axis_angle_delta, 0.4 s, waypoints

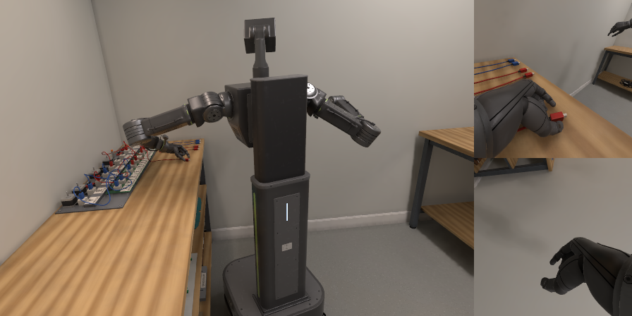R 345 -496 138, 51 -52 -68, 78 61 12, 17, tips 13 19 104, 13 60 105, 5 36 62, -8 34 55, -18 33 50. L 394 294 19, -44 -54 -72, -78 63 0, 17, tips 9 -19 104, 13 -61 105, 5 -36 63, -8 -33 55, -18 -33 50. Base. Camera -1012 463 526, 89 -29 -36, -33 -94 -6

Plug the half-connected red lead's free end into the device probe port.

right position: 0.0 0.0 0.0; rotation: -0.67 0.35 0.66 0.2; gripper: 1.6; thumb: 0.0 0.0 0.0; index: 0.0 0.1 0.0; middle: 0.0 0.0 0.0; ring: 0.0 -0.1 -0.1; little: 0.1 0.0 -0.1
left position: -0.1 0.0 -0.1; rotation: 0.60 0.64 -0.48 6.2; gripper: 1.1; thumb: 0.4 -0.4 0.0; index: 0.0 0.4 0.0; middle: 0.0 0.0 0.0; ring: 0.0 0.0 0.0; little: 0.0 0.0 -0.1
base: 0.0 0.0 0.0
